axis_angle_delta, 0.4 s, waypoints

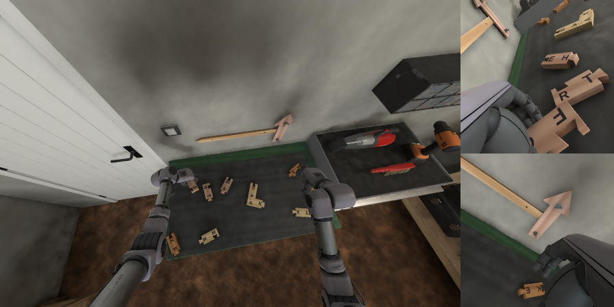R 429 -328 1150, 0 0 -100, 100 0 0, 65, tips 15 6 124, 24 87 126, 5 87 125, -11 40 66, -27 37 60. L 493 240 932, 0 0 -100, -49 87 0, 40, tips 15 -19 124, 23 -74 125, 5 -74 125, -12 -43 56, -28 -40 51. Base. Head 0 63. Camera 223 1 1846, 45 0 -89, 0 -100 0

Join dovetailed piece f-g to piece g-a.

right position: 0.1 -0.2 0.1; rotation: -0.96 -0.28 0.07 0.1; thumb: 0.0 0.0 0.0; index: 0.0 0.0 0.0; middle: 0.0 0.0 0.0; ring: 0.0 0.0 0.0; little: 0.0 0.0 0.0
left position: 0.1 -0.2 0.0; rotation: -0.95 -0.31 -0.04 0.1; gripper: 2.5; thumb: 0.1 -1.1 -0.2; index: 0.0 0.6 -0.1; middle: 0.0 0.6 -0.2; ring: 0.0 0.0 0.0; little: 0.0 0.0 0.0
base: 1.0 -6.1 -3.4
